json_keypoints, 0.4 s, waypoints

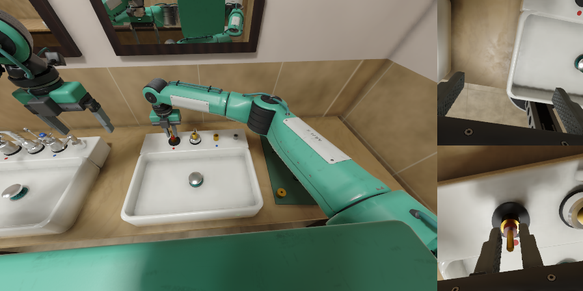R 606 172 151, -1 0 -100, 0 -100 0, 22. L 446 333 351, 0 0 -100, 0 -100 0, 110. Base. Camera 132 -3 629, 63 -5 -77, -8 -100 0
{"right": {"points": [607.5, 171.5, 270.7, 606.1, 192.7, 150.8, 606.1, 151.1, 150.6]}, "left": {"points": [446.3, 333.0, 470.7, 446.0, 268.5, 350.4, 446.1, 398.5, 350.9]}, "base": [0.0, 0.0, 0.000]}

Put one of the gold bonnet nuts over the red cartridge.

{"right": {"points": [604.3, 164.5, 316.5, 601.0, 185.6, 196.6, 601.0, 143.9, 196.5]}, "left": {"points": [446.2, 332.8, 470.6, 446.0, 268.4, 350.3, 446.0, 398.4, 351.0]}, "base": [0.1, 0.1, 0.000]}
